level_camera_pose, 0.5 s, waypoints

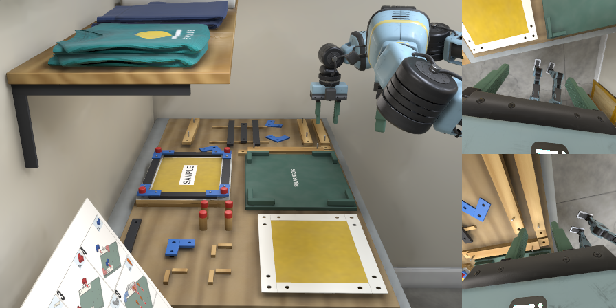R 307 556 1598, 0 100 -1, 100 0 0, 46. L 343 379 1098, 0 100 0, 44 0 90, 110. Base. Camera 655, 0 39 92, 100 1 0
R577639649500600499600500500046 L586595525500600500544500590110 B500500500

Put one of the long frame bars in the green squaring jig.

R576657652499600500600501497046
